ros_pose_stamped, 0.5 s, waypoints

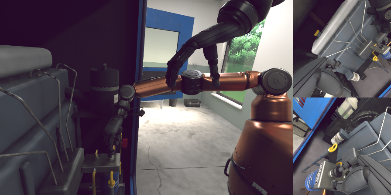R 675 -145 1001, 0 0 -100, 50 87 0, 16, tips 12 19 104, 13 59 106, 6 36 62, -9 34 56. L 506 103 1319, 0 0 -100, -100 0 0, 81, tips 13 10 103, 18 -89 104, 3 -89 105, -11 -90 102. Camera 646 392 1371, -15 -94 -29, -99 14 8
right_pose: {position: {x: 0.6747, y: -0.1449, z: 1.0013}, orientation: {x: 0.260, y: 0.966, z: 0.000, w: 0.002}}
right_gripper: {position: 0.0161}
right_thumb: {thumb_x: 0.0124, thumb_y: 0.0190, thumb_z: 0.1044}
right_index: {index_x: 0.0133, index_y: 0.0590, index_z: 0.1056}
right_middle: {middle_x: 0.0056, middle_y: 0.0363, middle_z: 0.0621}
right_ring: {ring_x: -0.0086, ring_y: 0.0340, ring_z: 0.0555}
left_pose: {position: {x: 0.5062, y: 0.1035, z: 1.3187}, orientation: {x: -0.707, y: 0.707, z: 0.000, w: 0.000}}
left_gripper: {position: 0.0806}
left_thumb: {thumb_x: 0.0126, thumb_y: 0.0103, thumb_z: 0.1033}
left_index: {index_x: 0.0178, index_y: -0.0890, index_z: 0.1043}
left_middle: {middle_x: 0.0034, middle_y: -0.0895, middle_z: 0.1053}
left_ring: {ring_x: -0.0106, ring_y: -0.0901, ring_z: 0.1021}

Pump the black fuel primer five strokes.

right_pose: {position: {x: 0.6737, y: -0.1449, z: 0.9806}, orientation: {x: 0.259, y: 0.966, z: -0.002, w: 0.001}}
right_gripper: {position: 0.0169}
right_thumb: {thumb_x: 0.0124, thumb_y: 0.0182, thumb_z: 0.1041}
right_index: {index_x: 0.0122, index_y: 0.0598, index_z: 0.1048}
right_middle: {middle_x: 0.0056, middle_y: 0.0363, middle_z: 0.0622}
right_ring: {ring_x: -0.0086, ring_y: 0.0343, ring_z: 0.0550}
left_pose: {position: {x: 0.5067, y: 0.1035, z: 1.3182}, orientation: {x: -0.707, y: 0.707, z: 0.000, w: 0.000}}
